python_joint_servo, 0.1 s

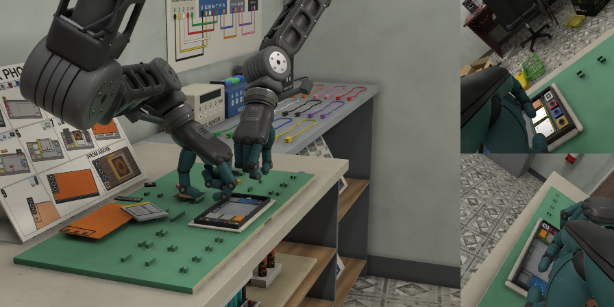R joints 9 75 -85 128 46 -21 -35, 99 -188 54, -5 0 -100, -1 100 0, 12, tips 18 28 107, 17 66 108, 6 44 74, -10 40 66. L joints 26 10 -84 92 63 -92 -102, 149 -55 45, 0 -2 -100, 100 -2 0, 13, tips 17 -27 107, 17 -67 108, 6 -43 72, -10 -40 64. Torso joints 533. Base. Camera -336 1023 419, 37 -90 -24, -93 -38 -1
right.servo_j([0.159, 1.312, -1.479, 2.236, 0.800, -0.362, -0.608])
right.gripper.move(0.012)
right.move_thumb(0.018, 0.028, 0.107)
right.move_index(0.017, 0.066, 0.108)
right.move_middle(0.006, 0.044, 0.074)
right.move_ring(-0.010, 0.040, 0.066)
left.servo_j([0.449, 0.170, -1.463, 1.601, 1.100, -1.601, -1.772])
left.gripper.move(0.013)
left.move_thumb(0.017, -0.027, 0.107)
left.move_index(0.017, -0.067, 0.108)
left.move_middle(0.006, -0.043, 0.072)
left.move_ring(-0.010, -0.040, 0.064)
torso.move(0.533)
base.move(0.000, 0.000, 0.000)

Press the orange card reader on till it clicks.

right.move_index(0.017, 0.065, 0.108)
left.servo_j([0.454, 0.167, -1.458, 1.600, 1.107, -1.609, -1.770])
left.move_thumb(0.018, -0.027, 0.106)
left.move_index(0.018, -0.067, 0.108)
left.move_middle(0.006, -0.044, 0.074)
left.move_ring(-0.010, -0.040, 0.066)
